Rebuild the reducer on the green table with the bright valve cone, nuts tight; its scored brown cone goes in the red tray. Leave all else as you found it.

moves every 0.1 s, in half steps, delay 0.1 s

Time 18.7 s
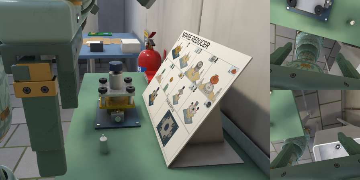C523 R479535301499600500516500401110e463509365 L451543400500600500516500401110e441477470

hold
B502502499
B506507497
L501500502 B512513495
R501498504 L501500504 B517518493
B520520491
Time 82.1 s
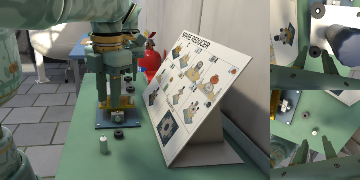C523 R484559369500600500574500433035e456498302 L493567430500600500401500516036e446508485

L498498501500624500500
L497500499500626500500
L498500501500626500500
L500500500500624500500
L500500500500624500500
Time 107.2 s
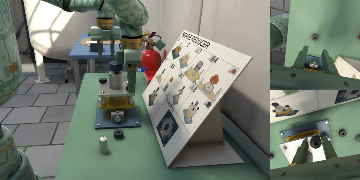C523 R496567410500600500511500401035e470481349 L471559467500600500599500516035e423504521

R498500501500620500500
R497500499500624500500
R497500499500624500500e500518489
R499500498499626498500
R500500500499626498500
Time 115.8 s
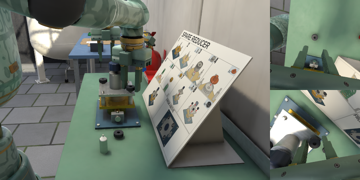C523 R496567410500600500588500453035e467501344 L471559467500600500599500516035e423504521

R498500501500500500500
R498500501500498500465
hold
R499498498500500500500
hold
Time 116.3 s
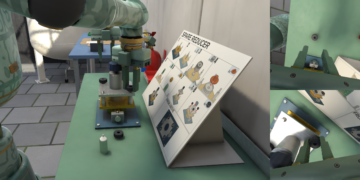C523 R496567410500600500586500448025e467501344 L471559467500600500599500516035e423504521

R500498500500492500500
R500498500500450500500
R500498500502404499500
R502498499501380502500
R502498499501376502500
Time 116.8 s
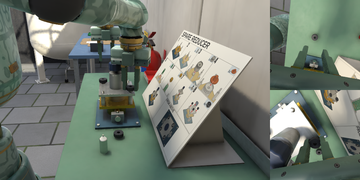C523 R496567410500600500600500491025e468499344 L471559467500600500599500516035e423504521

R502498499500376500500
R502496499500374500500
R504496499500374500500
R504496499500374500500
R504496500500376500500
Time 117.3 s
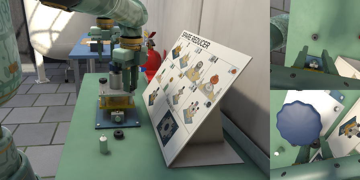C523 R496567410500600500552500586025e469493345 L471559467500600500599500516035e423504521

R504496500500376500500
R504496500502374499500
R504496500502374499500
R505496502502374499500
R505496502502374499500
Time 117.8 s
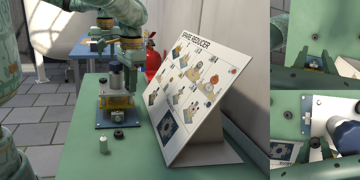C523 R496567409500600500445500584025e470489346 L471559466500600500599500516035e423504521

R505496502502376499500
R505496502502376499500
R503496503502374499500
R503496503500374500500
R503496503501374502500
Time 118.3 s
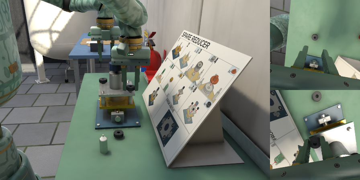C523 R496567409500600500400500498025e470485347 L471559466500600500599500516035e423504521

R503496503501374502500
R503496503500374500500
R503496503500374500500
R501496504500376500500
R501496504500384500510
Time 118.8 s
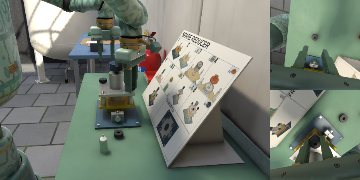C523 R496567409500600500469500405025e470482348 L471559466500600500599500516035e423504521

R501496504500424500500
R501496502500470500500
hold
R499498498500508500500
R500498500500550500500
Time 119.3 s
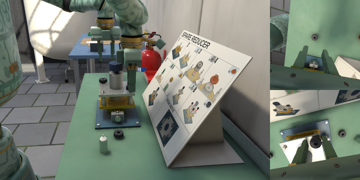C523 R496566410500600500513500401035e470480349 L471559467500600500599500516035e423504521

R500498500500596500500
R498500501500620500500
R497500499500624500500
R497500499500626500500
R500500500499626498500e499516492
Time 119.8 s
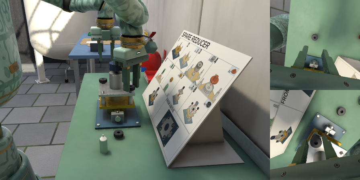C523 R496566410500600500431500428035e470482349 L471559467500600500599500516035e423504521

R500500500499624498500
R499500498500624500500
R499498498502626499500
R497500499499626498500
R498498501499624498500
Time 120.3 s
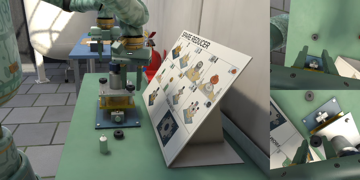C523 R496566409500600500405500532035e470486347 L471559467500600500599500516035e423504521

R500500500500624500500
R500500500500626500500
R499500498500626500500
R498498501499624498500
R497500499500624500500
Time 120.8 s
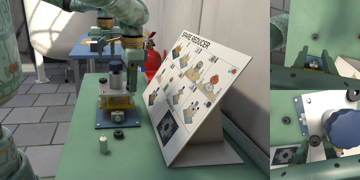C523 R496566409500600500487500599035e470489346 L471559467500600500599500516035e423504521

R498500501500626500500
R500500500500626500500
R498500501497624499500
R497500499497624499500
R497500499500626500500e494528496
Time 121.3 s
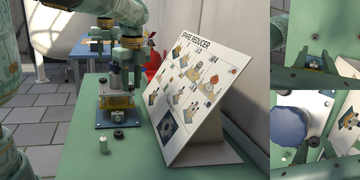C523 R496566410500600500577500564035e469494345 L471559466500600500599500516035e423504521

R500498500500626500500
R500500500500624500500
R498500501499616498500
R497500499499576498500
R497498499500530500500
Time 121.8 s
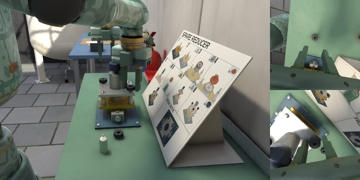C523 R496566410500600500588500453035e467500344 L471559467500600500599500516035e423504521

hold
R500500500
hold
hold
R497498499500500500465
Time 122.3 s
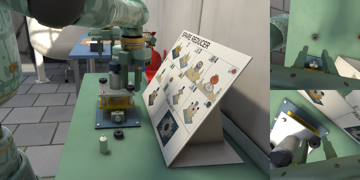C523 R496566410500600500585500448035e467501344 L471559467500600500599500516035e423504521

hold
hold
hold
R500498500500492500500
R500498500500450500500
R500498500500406500500
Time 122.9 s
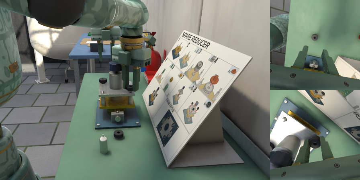C523 R496566410500600500586500449025e467501344 L471559467500600500599500516035e423504521

R502498499500382500500
R502496499500376500500
R502496499500376500500
R502496499501376502500
R504496499501376502500
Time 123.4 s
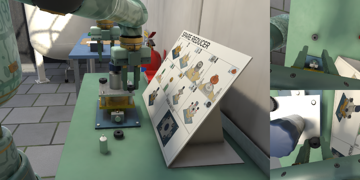C523 R496566410500600500590500543025e468495344 L471559467500600500599500516035e423504521

R504494499500376500500
R504494500500376500500
R504494500500376500500
R504494500502376499500
R504494500502376499500
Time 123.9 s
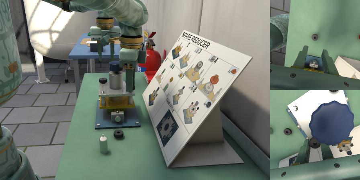C523 R496566409499600500513500599025e469490346 L471559466500600500599500516035e423504521

R505492502502376499500
R505492502502376499500
R505492502502376499500
R505492502502376499500
R503492503502376499500
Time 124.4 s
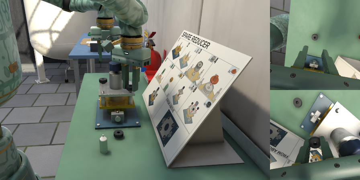C523 R496566409499600499411500546025e470486347 L471559466500600500599500516035e423504521

R504490505502376499500
R504490505503376501500
R504490505503376501500
R503490503503376501500
R501494504502376499500
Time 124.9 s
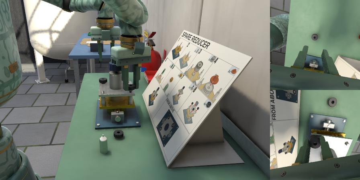C523 R496566409500600500419499442025e470482348 L471559466500600500599500516035e423504521

R500498500500376500500
R500498500500376500500
R498498501500376500500
R498498501500386500500
R498498501500426500500
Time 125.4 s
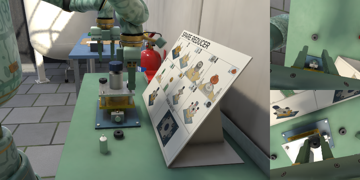C523 R496565410500600500517500401025e470480349 L471559467500600500599500516035e423504521

hold
R499498498500494500500
hold
hold
R498474501500504500500
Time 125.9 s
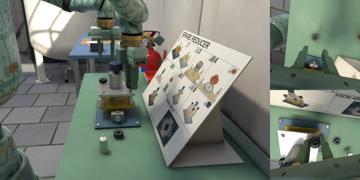C523 R496565410500600500548500412025e470479349 L471559467500600500599500516035e423504521

R498446501500510500500
R497416497500520500500
R491410493500530500500
R479448478500554500500
R468500465498576501500
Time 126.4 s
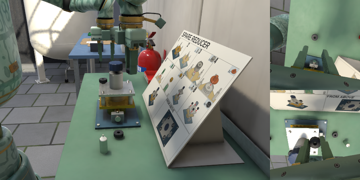C523 R496553409500600501539500408025e469469346 L471559467500600500599500516035e423504521

R467534461498594501500
R470544464500602500500
R470544466500606500500
R469544467500606500500e500540460
R469544469500606500500e499542462
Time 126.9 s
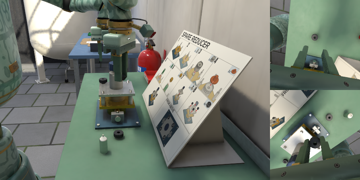C523 R488556400500600500456500410025e469472336 L471559467500600500599500516035e423504521

R471544468500608500500 L500498494
R471544468500608500500 L500498470
R470544466500606500500 L501500438
R470544466499606498500 L502500408
R470544466499608498500 L502498390
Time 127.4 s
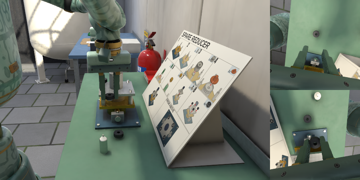C523 R480568392500600500401500484025e468483327 L471559460500600500599500516035e427505518

R470544466499608498500 L501498382
R470544466500608500500 L501498387
R471544468500606500500 L501500404
R471544468499602498500 L501500427
R476548475499580498500 L501498461
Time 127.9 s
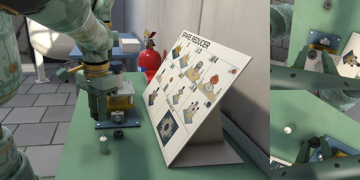C523 R473580383500600500430500572025e464495317 L471559433500600501599500516035e441506498

R480550482499552498500 L500498487
R490542491500526500500
R497530497500510500500
R500516500
hold
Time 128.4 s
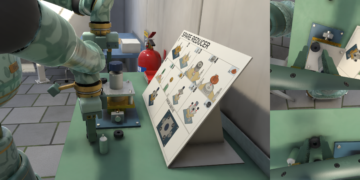C523 R469591379500600500467500594025e460505314 L472559428500600500599500516035e443506494

hold
R498502501500500500510 L500520500500518500500e492524495
L501538497500532500500e488540490
L501542497500526500500
R500494500 L501532497
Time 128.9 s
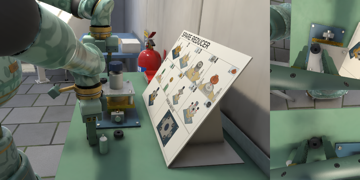C523 R469592379500600500467500594035e460506314 L472562428500600500600500508035e442510493

R501470497 L499518498
R505444496500502500500 L498506501500500500465
R518420485500508500500
R533406475500512500500
R548402463500518500500
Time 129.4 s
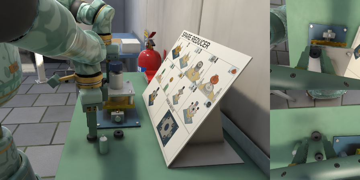C523 R471582378500600500469500595035e461500311 L472568427500600500600500500026e441514492

R553408459501520502529
R548424463501518502500
R535442472500514500500
R518468485
R507488495500504500500
